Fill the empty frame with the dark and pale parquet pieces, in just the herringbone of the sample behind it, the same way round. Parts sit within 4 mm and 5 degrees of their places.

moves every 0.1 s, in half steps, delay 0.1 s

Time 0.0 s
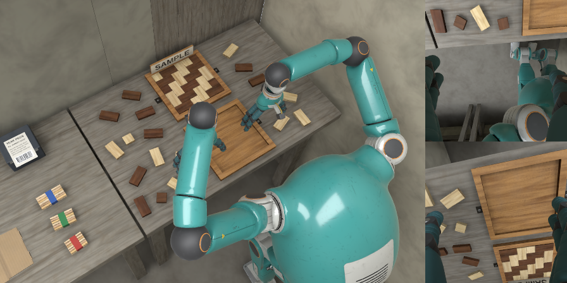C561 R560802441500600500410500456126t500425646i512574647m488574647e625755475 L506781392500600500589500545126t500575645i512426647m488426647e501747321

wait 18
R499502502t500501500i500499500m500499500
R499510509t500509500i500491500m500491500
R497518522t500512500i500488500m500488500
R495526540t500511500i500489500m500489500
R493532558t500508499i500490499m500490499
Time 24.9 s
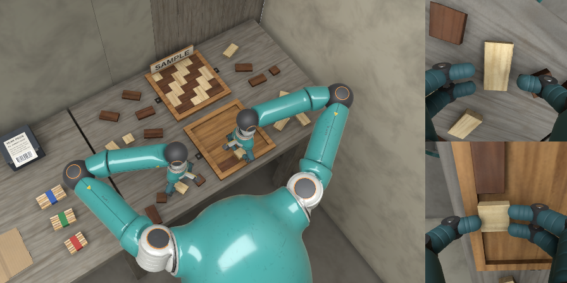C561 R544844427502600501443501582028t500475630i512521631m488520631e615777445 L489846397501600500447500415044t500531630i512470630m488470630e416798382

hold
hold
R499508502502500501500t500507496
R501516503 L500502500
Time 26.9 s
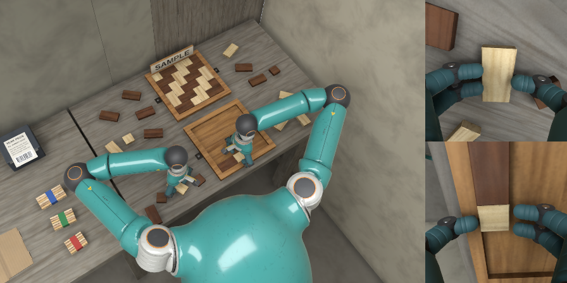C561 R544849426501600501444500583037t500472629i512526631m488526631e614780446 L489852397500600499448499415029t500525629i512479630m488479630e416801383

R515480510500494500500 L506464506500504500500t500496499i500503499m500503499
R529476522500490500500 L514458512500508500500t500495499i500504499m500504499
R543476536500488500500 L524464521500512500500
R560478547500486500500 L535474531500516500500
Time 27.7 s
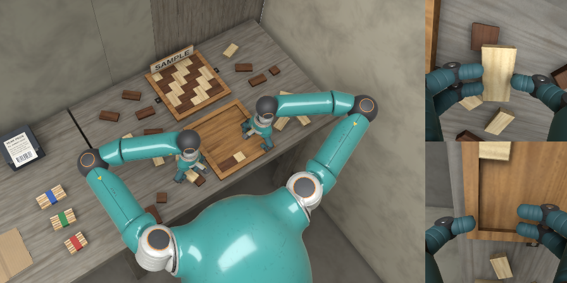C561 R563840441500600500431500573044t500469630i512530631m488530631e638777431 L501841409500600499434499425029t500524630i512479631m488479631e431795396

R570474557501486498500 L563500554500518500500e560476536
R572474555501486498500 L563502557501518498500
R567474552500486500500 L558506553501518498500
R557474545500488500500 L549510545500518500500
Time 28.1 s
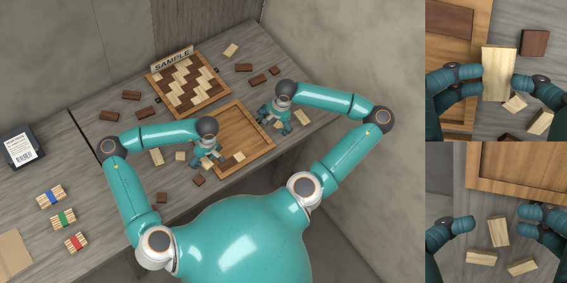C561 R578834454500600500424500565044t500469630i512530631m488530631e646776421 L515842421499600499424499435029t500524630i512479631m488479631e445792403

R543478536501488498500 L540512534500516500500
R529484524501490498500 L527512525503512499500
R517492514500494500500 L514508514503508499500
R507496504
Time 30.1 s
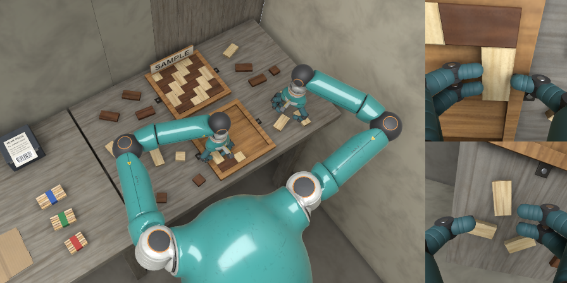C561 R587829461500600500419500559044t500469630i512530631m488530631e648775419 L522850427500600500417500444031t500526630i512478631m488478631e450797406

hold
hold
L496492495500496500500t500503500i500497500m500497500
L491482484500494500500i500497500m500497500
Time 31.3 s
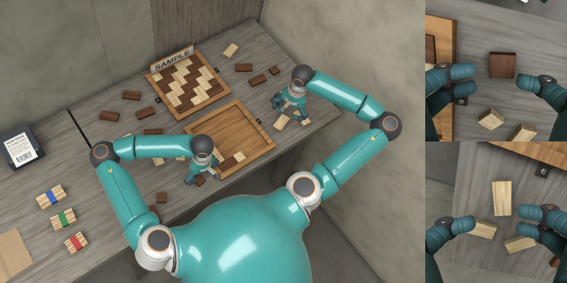C561 R587829461500600500419500559044t500469630i512530631m488530631e648775419 L507846403500600500427500432043t500531630i512471631m488471631e433795398

hold
hold
L500510500498498499500
L500520500t500497499i500501499m500501499
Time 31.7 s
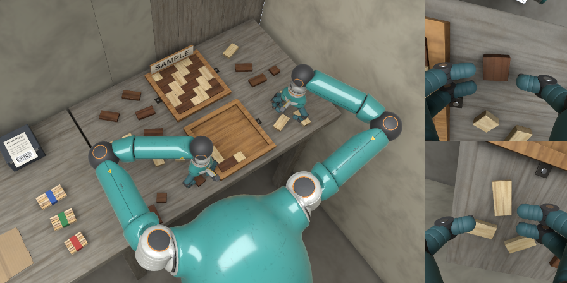C561 R587829461500600500419500559044t500469630i512530631m488530631e648775419 L507846403500600500427499432043t500531630i512471631m488471631e433796397

L499524502i500502500m500502500e497508498
L500522500t500494500i500505500m500505500
L500516500i500505500m500505500
L502510501i500505500m500505500
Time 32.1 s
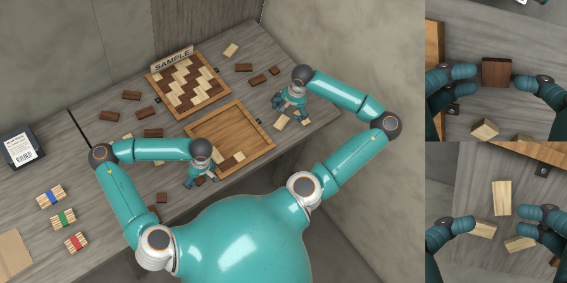C561 R587829461500600500419500559044t500469630i512530631m488530631e648775419 L507852403500600499428499431034t500525630i512474631m488474631e433798397

Lt500498500i500505500m500505500
L500500500t500498500i500505500m500505500
Lt500502500i500501500m500501500
Lt500500499i500501499m500501499
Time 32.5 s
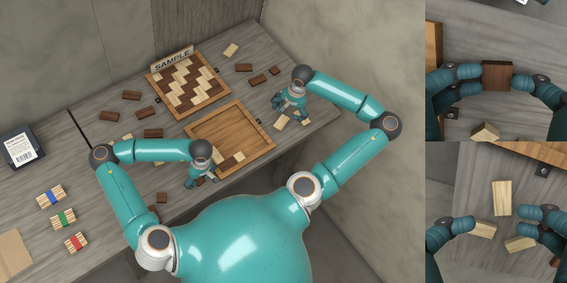C561 R587829461500600500419500559044t500469630i512530631m488530631e648775419 L507852403500600499427499431029t500525630i512478631m488478631e433798397

Lt500499498i500501499m500501499
Lt500497499i500503499m500503499
L500498500t500497499
L500486500i500503499m500503499
L500470500500498500500t500496499i500504499m500503499
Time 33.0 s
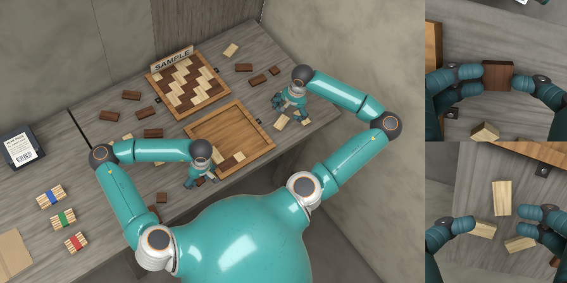C561 R587829461500600500419500559044t500469630i512530631m488530631e648775419 L507851403500600499427499431029t500525629i512479630m488479630e433798397

L501462506500488500500m500504499
L502460511500478500500t500495498
L503468517500472500500t500494497i500505498m500505498
L504478522500466500500
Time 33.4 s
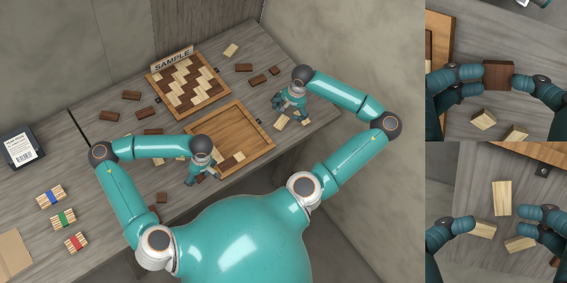C561 R587829461500600500419500559044t500469630i512530631m488530631e648775419 L508843405500600499436500423029t500525630i512479631m488479631e434793398

L507490529500464500500
L508496534500464500500
L507500536500464500500
L507500536501464498500
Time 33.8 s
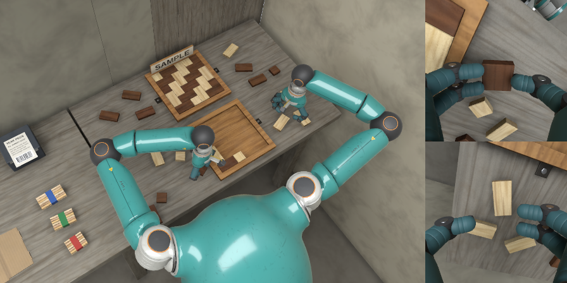C561 R587829461500600500419500559044t500469630i512530631m488530631e648775419 L509841411500600499458499409029t500525630i512479631m488479631e436791399

L507500536501464498500
L507500536500464500500
L509500537500464500500
L509500537502464501500
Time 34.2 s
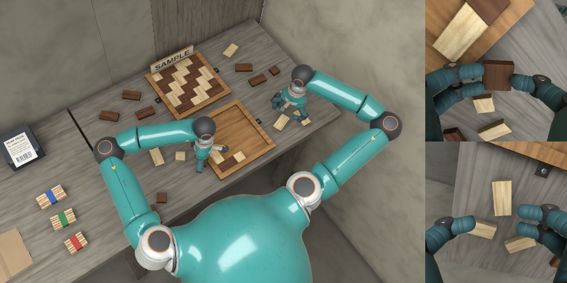C561 R587829461500600500419500559044t500469630i512530631m488530631e648775419 L511842420501600499488499401029t500525630i512479631m488479631e439791401

L507500536502466501500
L507500536501464498500
L507500536501464498500e513494506
L507500536500464500500e519488508
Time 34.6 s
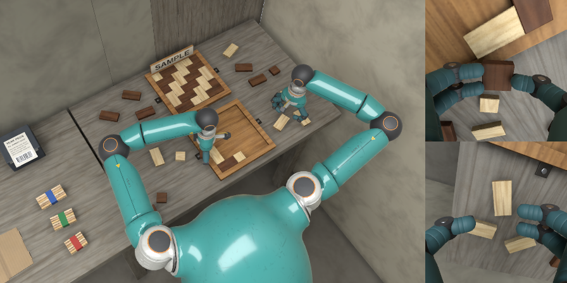C561 R587830461500600500419500559044t500469630i512530631m488530631e648775419 L512842428501600500515499401029t500525630i512479631m488479631e442791402

L507500536500464500500
R500500500 L508502534500464500500
L506508531500466500500
L506510528503466499500
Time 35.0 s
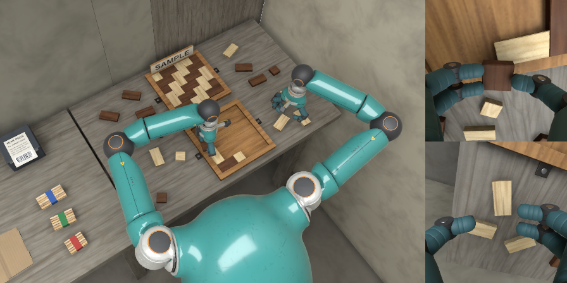C561 R587830461500600500419500559044t500469630i512530631m488530631e648775419 L514842436500600499541499409029t500525630i512479631m488479631e446790404

L504512519503470499500
L502512511500476500500
L501508506
hold
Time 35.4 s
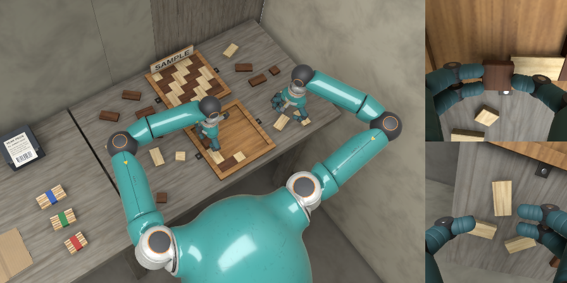C561 R587830461500600500419500559044t500469630i512530631m488530631e648775419 L514845439501600500556499417029t500525630i512479631m488479631e448791405

hold
L500498500500500500500
L500500500
L501508503
L501516503
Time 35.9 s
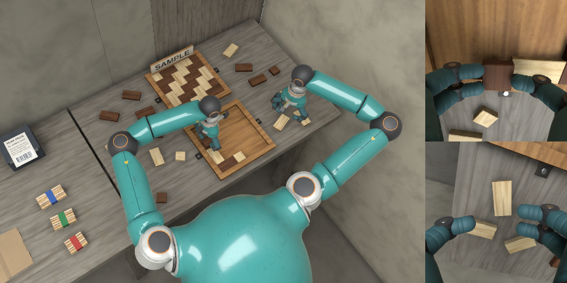C561 R587830461500600500419500559044t500469630i512530631m488530631e648775419 L514845439501600500556500417029t500525630i512479631m488479631e448791405

L499520502
L500518500
L501512496
L498506492
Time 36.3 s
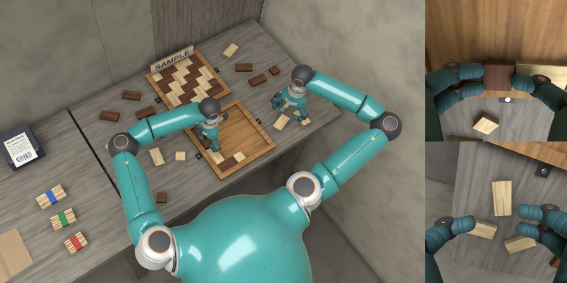C561 R587830461500600500419500559044t500469630i512530631m488530631e648775419 L514849439501600500556499417029t500525630i512479631m488479631e448793405

L497502493
Lt500495498i500504499m500504499
Lt500498500i500501500m500501500
L500502500t500501500i500499500m500499500
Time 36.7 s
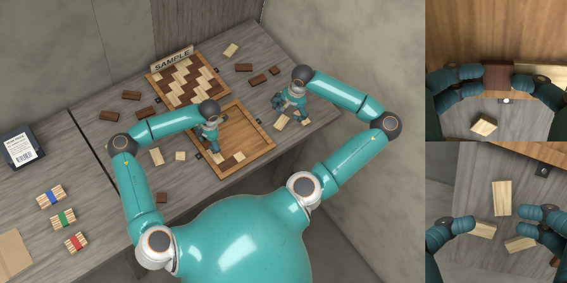C561 R587830461500600500419500559044t500469630i512530631m488530631e648775419 L514849438501600500556500417029t500525630i512479631m488479631e447793404

Lt500503500i500498500m500498500
Lt500504500i500496500m500496500
Li500495500m500495500
Lt500501500
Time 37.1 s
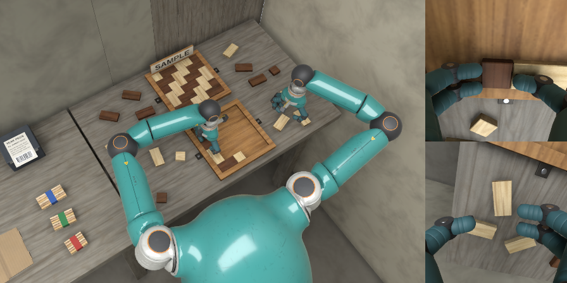C561 R587830461500600500419500559044t500469630i512530631m488530631e648775419 L514850438501600500556499417036t500528630i512475631m488475631e447794404

hold
L500498500t500502500i500497500m500497500
R500506500 L494492501500504500500t500503500i500496500m500496500
R499514502 L489484502500510500500
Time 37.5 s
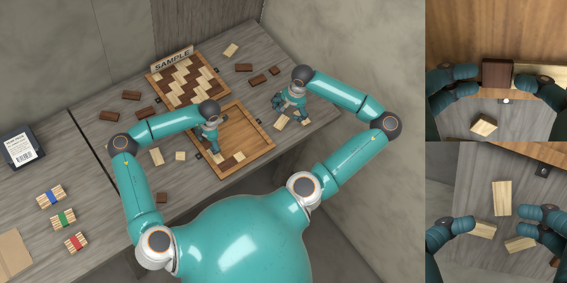C561 R587830461500600500419500559044t500469630i512530631m488530631e648776419 L514849438501600500555499417040t500529630i512472631m488472631e447793404

R499520504 L471480507500514500500
R499522504501498498500 L451480513500520500500
R498524506 L427484516500522500500
R497524505 L409488521500522500500
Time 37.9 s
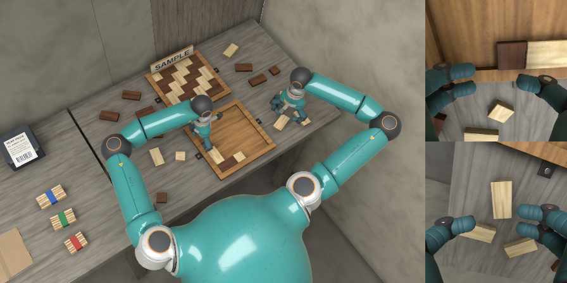C561 R587835462501600500419501558044t500469630i512530631m488530631e648776420 L503845441501600500543500410044t500531630i512470631m488470631e440791401

R496524507 L401494523499522502500
R497524508 L401500523499522502500
R500526507 L400502524502522501500
R498524506 L401502523502522501500
